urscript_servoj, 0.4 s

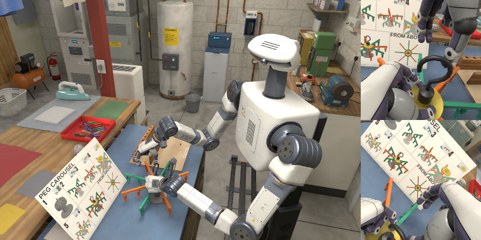R joints 14 17 -16 121 3 -97 31, 508 -204 206, 0 0 -100, 98 -19 0, 58, tips 15 9 124, 24 82 126, 6 82 126, -10 40 66, -21 39 59. L joints 21 6 -51 88 31 -40 46, 473 -174 116, -18 -70 -69, -96 27 -3, 22, tips 22 -22 124, 18 -74 125, 6 -43 73, -9 -41 64, -21 -39 59. Torso joints 877. Base. Camera 559 777 1016, -18 -84 -51, -98 21 1
servoj([0.2529, 0.2984, -0.2830, 2.1154, 0.0507, -1.7002, 0.5393]) # right
rq_move(101) # right
set_thumb([0.015, 0.009, 0.124]) # right
set_index([0.024, 0.082, 0.126]) # right
set_middle([0.006, 0.082, 0.126]) # right
set_ring([-0.010, 0.040, 0.066]) # right
set_little([-0.021, 0.039, 0.059]) # right
servoj([0.3681, 0.0992, -0.8863, 1.5346, 0.5413, -0.6983, 0.7988]) # left
rq_move(197) # left
set_thumb([0.022, -0.022, 0.124]) # left
set_index([0.018, -0.074, 0.125]) # left
set_middle([0.006, -0.043, 0.073]) # left
set_ring([-0.009, -0.041, 0.064]) # left
set_little([-0.021, -0.039, 0.059]) # left
set_torso([0.877])
set_base([0.000, 0.000, 0.0000])

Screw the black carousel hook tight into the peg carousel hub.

servoj([0.3266, 0.3721, -0.2415, 2.1259, 0.3112, -1.6946, 0.3381]) # right
rq_move(192) # right
set_thumb([0.015, 0.029, 0.125]) # right
set_index([0.024, 0.067, 0.126]) # right
set_middle([0.006, 0.067, 0.126]) # right
set_ring([-0.010, 0.040, 0.065]) # right
set_little([-0.022, 0.039, 0.059]) # right
servoj([0.3686, 0.0904, -0.8965, 1.4941, 0.5394, -0.7082, 0.7938]) # left
rq_move(179) # left
set_thumb([0.015, -0.016, 0.125]) # left
set_index([0.015, -0.076, 0.126]) # left
set_torso([0.876])
set_base([0.000, 0.000, 0.0001])
